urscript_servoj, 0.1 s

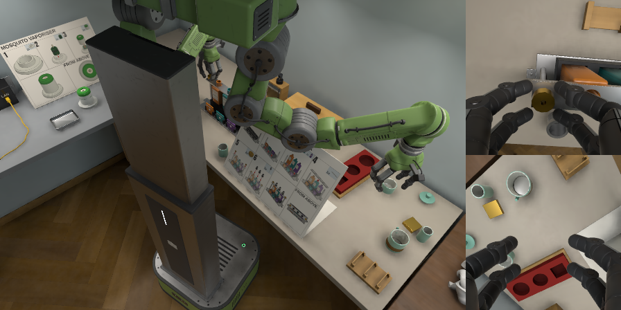R joints 69 -13 66 63 113 156 -86, 228 -579 236, 0 0 -100, -65 76 0, 56, tips 18 -36 146, 18 36 147, -18 36 147, -18 -36 146. L joints 11 -23 64 62 133 131 -160, 451 269 153, -1 0 -100, -20 -98 0, 23, tips 18 19 146, 18 -20 147, -18 -20 147, -18 19 147. Torso joints 839. Base. Camera -528 -537 1039, 54 38 -75, 57 -82 -1
servoj([1.2043, -0.2300, 1.1525, 1.0956, 1.9797, 2.7190, -1.5055]) # right
rq_move(142) # right
set_thumb([0.018, -0.036, 0.146]) # right
set_index([0.018, 0.036, 0.147]) # right
set_middle([-0.018, 0.036, 0.147]) # right
set_ring([-0.018, -0.036, 0.146]) # right
servoj([0.1930, -0.3986, 1.1217, 1.0844, 2.3129, 2.2838, -2.7924]) # left
rq_move(208) # left
set_thumb([0.018, 0.019, 0.146]) # left
set_index([0.018, -0.020, 0.147]) # left
set_middle([-0.018, -0.020, 0.147]) # left
set_ring([-0.018, 0.019, 0.147]) # left
set_torso([0.839])
set_base([0.000, 0.000, 0.0000])

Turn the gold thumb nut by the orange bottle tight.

servoj([1.2057, -0.2313, 1.1539, 1.0959, 1.9799, 2.7193, -1.5072]) # right
rq_move(140) # right
set_ring([-0.018, -0.037, 0.146]) # right
servoj([0.1912, -0.3790, 1.0639, 1.1426, 2.2898, 2.3101, -2.4431]) # left
rq_move(211) # left
set_index([0.018, -0.019, 0.147]) # left
set_middle([-0.018, -0.019, 0.147]) # left
set_base([0.000, 0.000, -0.0002])
